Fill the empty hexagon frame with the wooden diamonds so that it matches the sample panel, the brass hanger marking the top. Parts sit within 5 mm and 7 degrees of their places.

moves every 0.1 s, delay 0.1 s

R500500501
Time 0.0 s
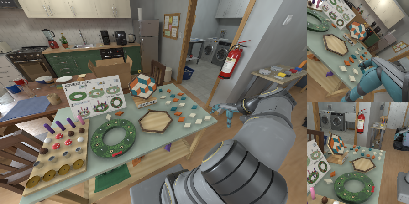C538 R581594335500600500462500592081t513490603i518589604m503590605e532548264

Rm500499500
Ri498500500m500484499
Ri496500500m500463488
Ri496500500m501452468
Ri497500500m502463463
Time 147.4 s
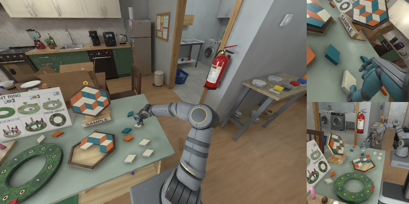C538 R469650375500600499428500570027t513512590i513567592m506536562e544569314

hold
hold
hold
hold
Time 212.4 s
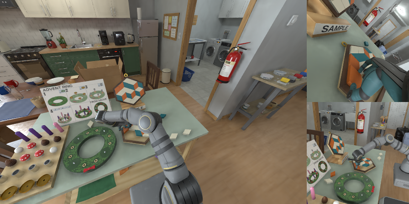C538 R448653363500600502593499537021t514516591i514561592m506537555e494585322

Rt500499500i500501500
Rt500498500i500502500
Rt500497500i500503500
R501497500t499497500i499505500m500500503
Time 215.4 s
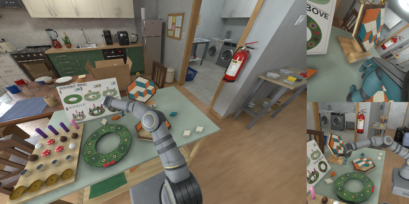C538 R447638387500600501566499575027t513512591i513567592m505537562e498583323

B510570500
B509565501
B508558500
B507550500
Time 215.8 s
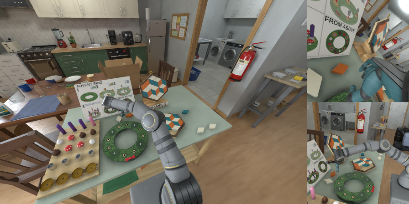C538 R448638387500600501566499575027t513512591i513567592m505537562e499583323

B506540500
B504528501
B502515500
hold
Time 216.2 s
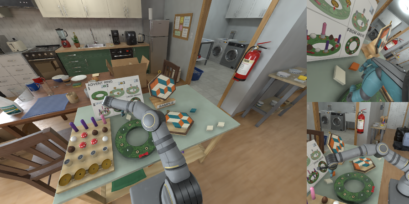C538 R448638387500600501566499575027t513512591i513567592m505537562e499583323

hold
hold
hold
hold
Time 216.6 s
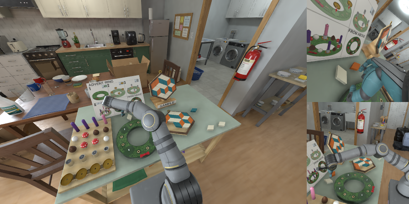C538 R447638387500600501566499575027t513512591i513567592m505537562e498583323

hold
R501506504500498500500
R501514509500496500500
R502525516499493500500
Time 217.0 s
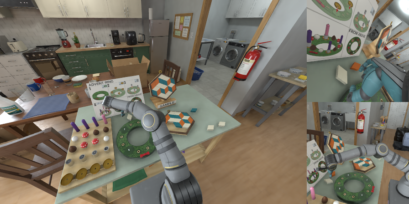C538 R447638387500600501565499576027t513512591i513567592m505537562e498583323

R502531520499491500500
R502531520499491500500
R501527517500492500500
R501521512500494500500
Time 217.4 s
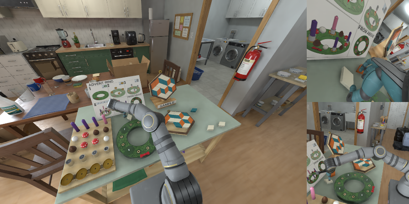C538 R448649394500600500557500582027t513512591i513567592m505537562e498588325

R501515508
R501509504
R500504502500499501500
hold
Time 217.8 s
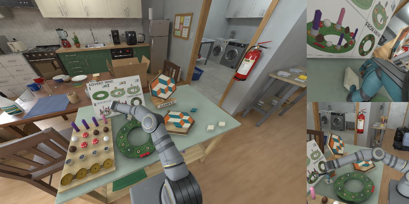C538 R448654396500600500554500584027t513512591i513567592m505537562e498591326

hold
R501499500500500500500
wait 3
R501501498
R501502497
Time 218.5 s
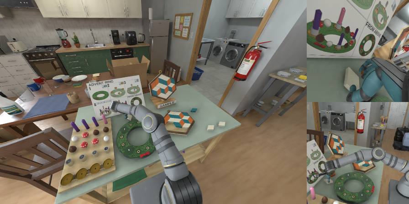C538 R448654396500600500554500584027t513512591i513567592m505537562e498591326

R501503497
R501504499
R501506500
R501507500
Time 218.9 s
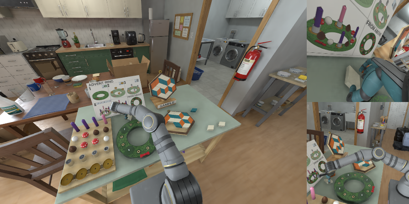C538 R448655396500600500554500584027t513512591i513567592m505537562e498591327

hold
hold
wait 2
Rt501505500i501495500
hold
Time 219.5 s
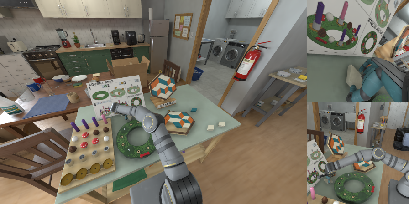C538 R448657396500600500553500584027t513512591i513567592m505537562e498591327

Ri501495500
Ri500495500
Ri500495500
Rt500499499i500498499
Rt500502499i501497498m501500498
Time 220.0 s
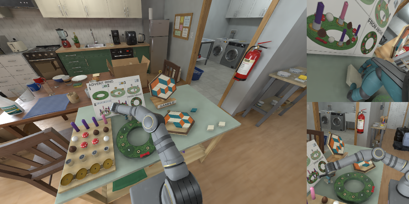C538 R448657396500600500554500584021t514516591i514562592m505537562e498591327

Rm501500497
R501494500t500505499i501495499
R501483500m500500497
R503472502500497500500m500500497e508488498
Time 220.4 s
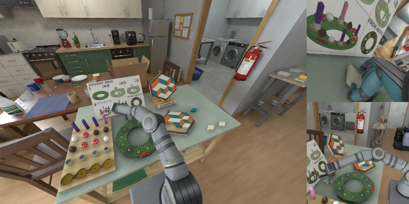C538 R448657396500600500554500584021t514515591i514561591m506537559e498591327

R507464504500491500500e516481498
R513466507500485500500e526477499
R518474509500480500500m500500498e532476499
R522484510500477500500e537479499
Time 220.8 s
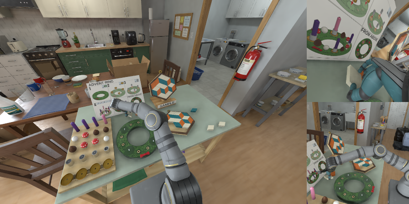C538 R450647397500600500547500588021t514515591i514561592m506537557e502586326

R524491509500476500500
R527494508500476501500
R530495506500476501500
R535497503499476501500
